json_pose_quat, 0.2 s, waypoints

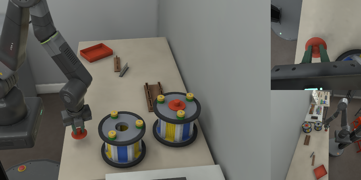R 360 -107 67, -5 17 -98, 95 30 0, 20. Base. Camera 545 -994 903, 5 81 -59, 100 -7 -2
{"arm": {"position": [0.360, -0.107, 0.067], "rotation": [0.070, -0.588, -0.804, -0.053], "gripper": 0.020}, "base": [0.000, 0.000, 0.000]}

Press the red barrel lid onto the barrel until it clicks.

{"arm": {"position": [0.369, -0.110, 0.116], "gripper": 0.000}}
